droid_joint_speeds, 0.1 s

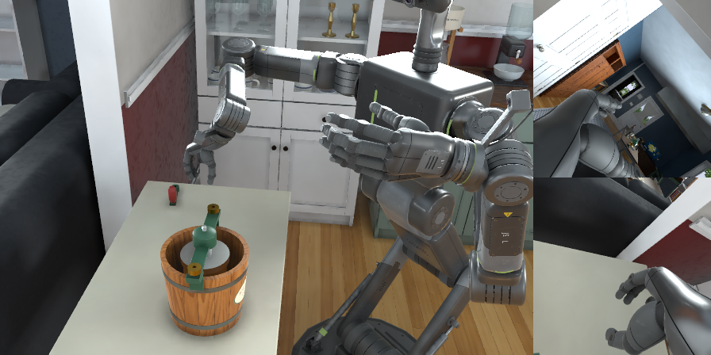R joints 95 53 -103 113 62 -102 129, 442 -307 258, -2 5 -100, 35 -94 -5, 44, tips 15 17 124, 24 76 125, 6 76 126, -10 40 66, -21 39 59. L joints 51 38 13 101 84 -64 72, 504 301 679, 25 -96 16, -96 -27 -11, 96, tips 15 12 123, 21 -106 124, 4 -106 125, -13 -107 122, -28 -104 102. Torso joints 340. Base. Camera 990 786 964, -49 -71 -50, -83 55 4

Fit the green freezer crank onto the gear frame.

[0.07, 0.46, -0.25, -0.11, 0.00, 0.24, 0.02, 0.54, 0.000, 0.000, 0.000, 0.000, 0.000, 0.000, 0.000, 0.000, 0.000, 0.000, 0.000, 0.000, 0.000, 0.000, 0.000, 0.11, 0.02, -0.05, -0.03, -0.02, -0.02, 0.06, 0.00, 0.000, 0.000, 0.000, 0.000, 0.000, 0.000, 0.000, 0.000, 0.000, 0.000, 0.000, 0.000, 0.000, 0.000, 0.000, -0.031, 0.000, 0.000, 0.00]
